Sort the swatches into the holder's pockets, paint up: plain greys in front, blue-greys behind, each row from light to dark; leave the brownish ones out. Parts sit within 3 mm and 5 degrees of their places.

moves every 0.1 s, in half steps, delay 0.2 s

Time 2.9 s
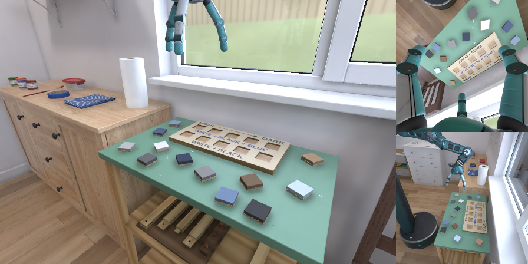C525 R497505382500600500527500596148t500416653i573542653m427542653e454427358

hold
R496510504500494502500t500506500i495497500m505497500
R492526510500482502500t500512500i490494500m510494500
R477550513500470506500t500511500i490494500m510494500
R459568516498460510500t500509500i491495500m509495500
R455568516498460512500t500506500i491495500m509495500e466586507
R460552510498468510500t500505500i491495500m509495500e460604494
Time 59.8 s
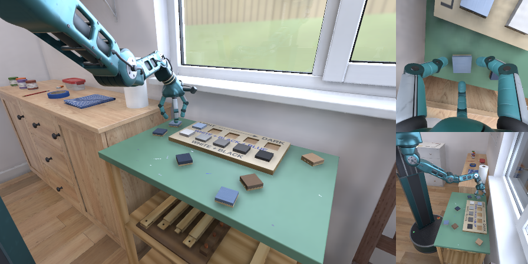C525 R476577461501600500426500433064t500459653i535520653m465520652e449517384

R500504500
R500512500
R500520500
R500522500
R500520500
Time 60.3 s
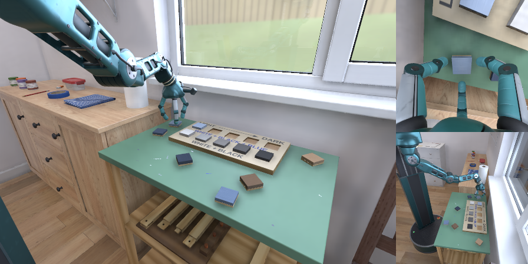C525 R476579461500600500426500433064t500459653i535520653m465520652e449517384

R500514500
R500508500
hold
hold
hold
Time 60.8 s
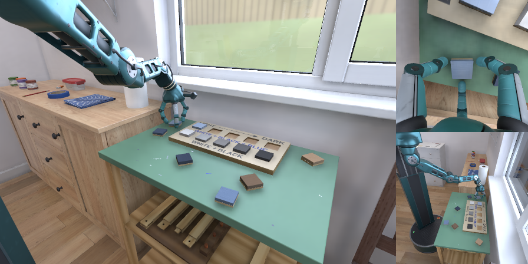C525 R476583461500600500425500433064t500459653i535520653m465520652e450516385

Rt500506500i495497500m505497500
Rt500512500i490494500m510494500
Rt500512500i489494500m510494500
Rt500504499i496497499m504498499
R500500500t500504498i494497497m503498498
hold
R500494502m502499499
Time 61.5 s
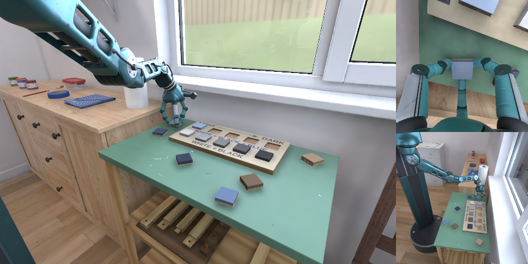C525 R476583461501600500425500433048t500468653i529517653m474515652e449516385

R500482500
R504468496
R512462490500502500500
R529462483500506500500
R545470472498510502500
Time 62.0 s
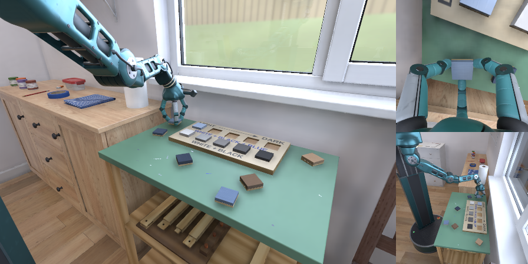C525 R476579461501600500425500433047t500468653i529517652m474515651e450517384

R560480462498514502500
R570490457500516500500
R576498451500516500500
R578500451500516500500
R578502451498516500500
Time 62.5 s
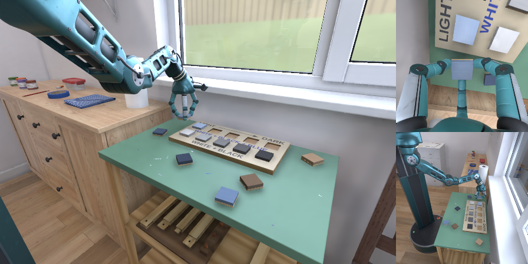C525 R491573452500600500418500442047t500468653i529517652m474515651e457522378

R578504451498516500500
R574508455500516500500
R564510461500514498500
R549512468500512498500
R533510477
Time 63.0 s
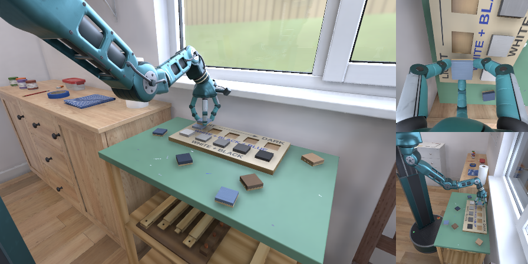C525 R509573440499600500411499454047t500468653i529517652m474515651e464523373

R519510487500504500500
R508512496
R502510500
Ri495496498m501500500
hold
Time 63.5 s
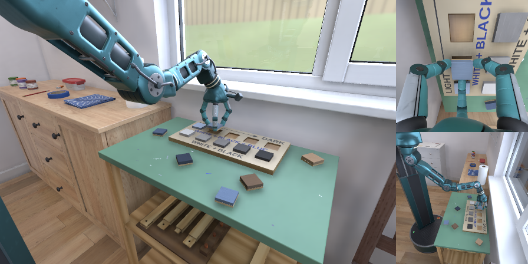C525 R518577435500600500409500459047t500468653i529517652m474515651e468524371

R500500500i495496498
Ri495496499
R500502500
R500504500500498500500
R500510498
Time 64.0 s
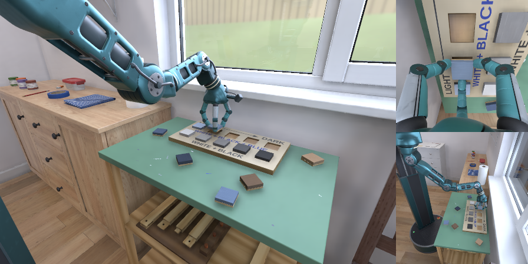C525 R517577435500600500409500459047t500468653i529517652m474515651e468524371

R502514498500498500500
R500514500
R500506500
Ri495496498
Ri495496498
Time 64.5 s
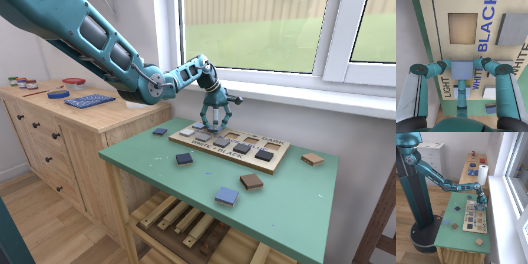C525 R518580435500600500409500458047t500468653i529517652m474515651e468524371

Ri495496498
Rt500502499i498498499
R500502500t500500501i500500501m501500500
Rt500499500i501500500m499501500
Rt500498500i501501500m498501500
R500498500t500497500i502501500m497502500
R500494500t500497500i503502500m497502500
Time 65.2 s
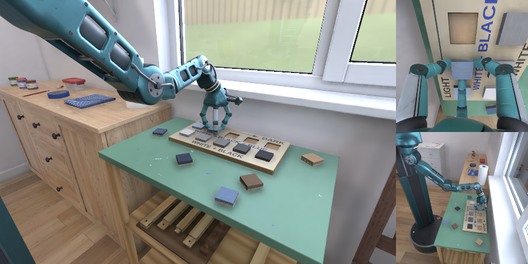C525 R518580435500600500409500458048t500467653i530517653m474515652e468524371

R500484500t500494500i506503500m494503500
R500472500i504502500m495503501
R500468494m496503501
R501472482500502500500
R500482462500506500500
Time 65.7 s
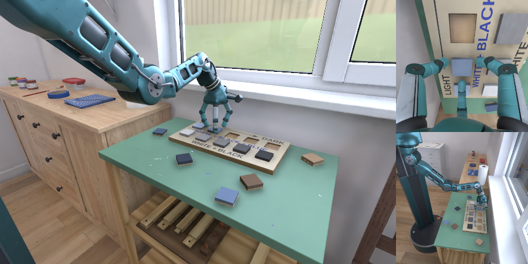C525 R518577435500600500409500458061t500461653i535520652m468519652e468524371

R500492440500508500500
R499500420498510500500
R500500406498512500500
R498500398500512500500
R498502394500512502500
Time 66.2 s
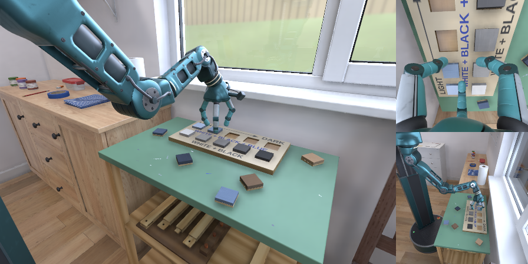C525 R518573423500600500407500463063t500460653i535520652m466520653e466532363

R498502394498512502500
R500500394498514502500
R498500394498514500500
R498500394498512500500
R500502396498512500500
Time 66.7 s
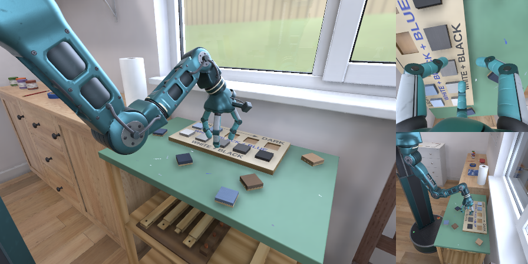C525 R517573395500600501403500474063t500460653i535520652m466520653e461543345

R500502396498514502500
R498504396498514502500
R498506396498512500500
R498512402500512500500
R500516412500512500500
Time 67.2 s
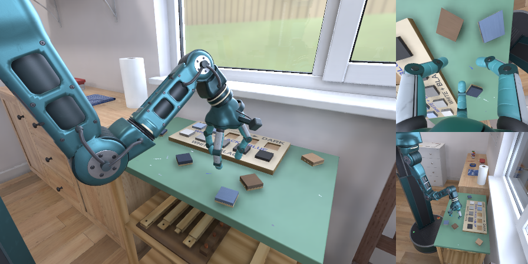C525 R517573367500600500401500486063t500460653i535520652m466520653e454548330

R501516432498508500500
R500514454498504500500
R501510474498504500500
R500506490
hold
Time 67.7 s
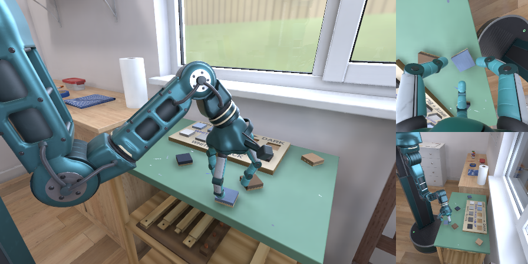C525 R517577345500600500400500495063t500460653i535520652m466520653e446550321

hold
hold
R500508500
R502518500
R502524500
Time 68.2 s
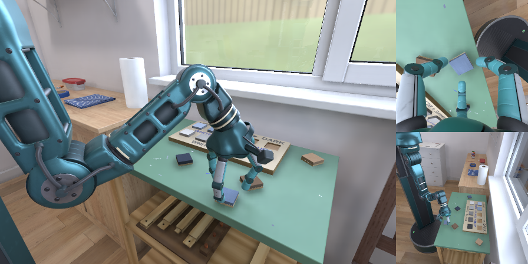C525 R517578345500600500400500496063t500460653i535520652m466520653e445550321

R500524500
R500520500
R500512500
R500504500
hold
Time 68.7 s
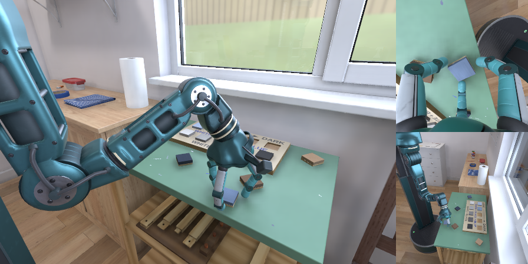C525 R517583345500600500400500496063t500460653i535520652m466520653e444551320

hold
R500500500t500503500i498499500m503499500
Rt500509500i493496500m507496500
Rt500512500i490494500m510494500
Rt500502500i499499500m502499500
Rt500503498i496498498m506497498
Rt500504498i497498498
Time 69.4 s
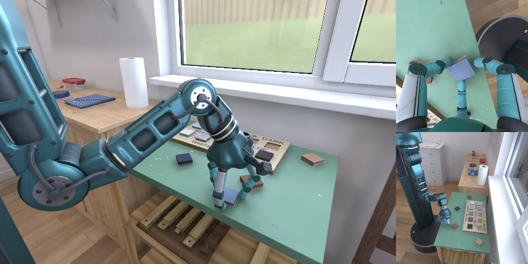C525 R517583345500600500400500496050t500467653i529517652m471517653e443551320

R500498500t500506499i495497499m507496498
R500488500t500506499
R502474502
R504464512
R505460526
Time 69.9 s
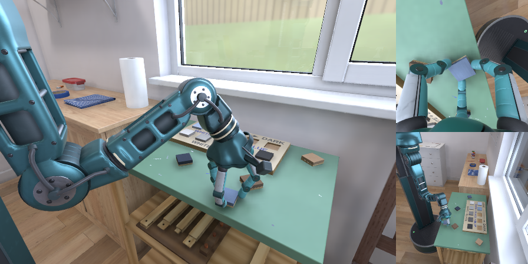C525 R517582345500600500400500496046t500467653i526515651m472516652e444551320

R510464548500502500500
R513472571500504500500
R518486589500506500500
R520496601500506500500
R522498605500506500500
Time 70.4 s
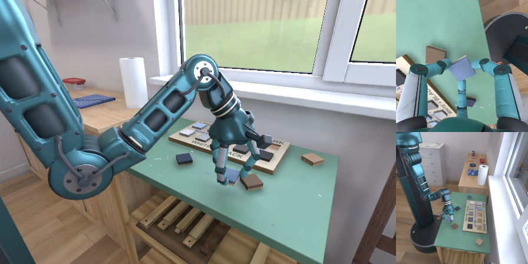C525 R519573354500600500400500497046t500467653i525515652m472516652e452549326

R522498605502506500500
R522500605502506500500
R520500605502504500500
R520498607502504500500
R520500605500506500500
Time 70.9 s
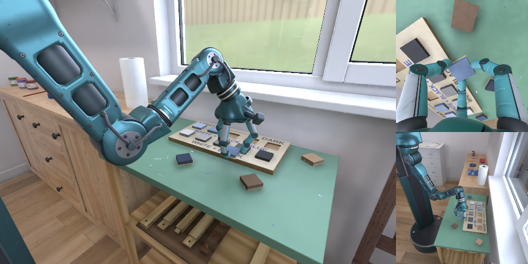C525 R525573385500600499400500504046t500467653i525515652m472516652e465541346

R522502605500506498500
R522504603502506498500
R518508593
R515512579502504500500
R512510557
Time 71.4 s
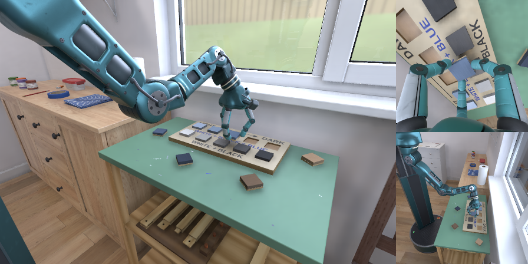C525 R530573410500600499400500508046t500467653i525515652m472516652e472529362

R509508534
R503512516
R502512504
R500508498
R500504498500502498500t500505499i498498499m505496499
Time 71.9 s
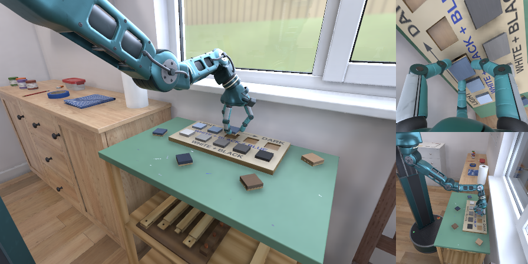C525 R533576424499600500401499510046t500467653i525515652m472516652e477517372

Ri498498499m505496499
R500500500500500500500i498498499m505495499
Ri498498499m506495498
R500502500i498498499m505495498
R498506502i498498499m505495498
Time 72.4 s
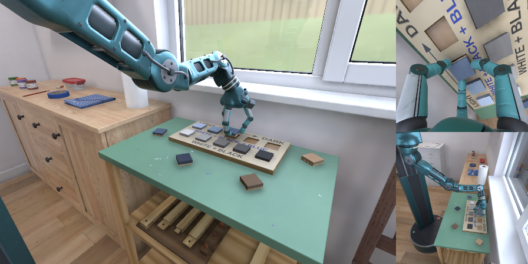C525 R533577424500600500401500511046t500467653i525515651m472516653e476517372

R498512502i498498499m505495498
R500514500i498498499m505495498
R500510500i498498499m505495498
Ri498498499m505495498
Ri498498499m505495498
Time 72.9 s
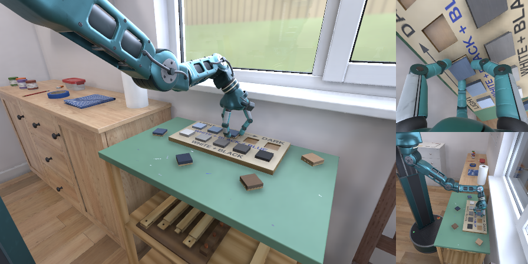C525 R533580424500600500401500511046t500467653i525515651m472516653e476517373

Ri498498499m505495498
Rt500504499i499499500m503496499
R500502500t500501500i500499500m501499500
Rt500499500i501500500m499500500
Rt500498500i501501500m499501500
R500500500t500498500i502501500m498501500
R500496500t500497500i502501500m498501500
